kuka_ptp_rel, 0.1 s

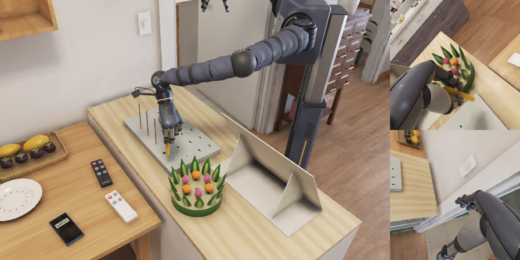R joints 145 56 -112 136 92 -78 78, 402 -181 455, 0 0 -100, 100 0 0, 96, tips 15 -12 123, 21 106 124, 4 106 125, -13 107 122, -28 104 102. L joints 87 47 -110 63 70 -94 133, 565 506 174, 1 0 -100, 42 -91 0, 7, tips 16 -36 125, 24 -57 126, 6 -58 126, -10 -40 62, -22 -40 56. Torso joints 821. Base. Camera 411 1485 959, 4 -80 -60, -100 -6 2

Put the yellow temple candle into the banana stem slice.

R: PTP_REL {A1 0.07, A2 0.04, A3 0.04, A4 0.08, A5 0.05, A6 -0.04, A7 0.04}
L: PTP_REL {A1 0.13, A2 2.75, A3 0.61, A4 -0.06, A5 0.41, A6 -1.26, A7 0.63}
L: GRIP(0.0)
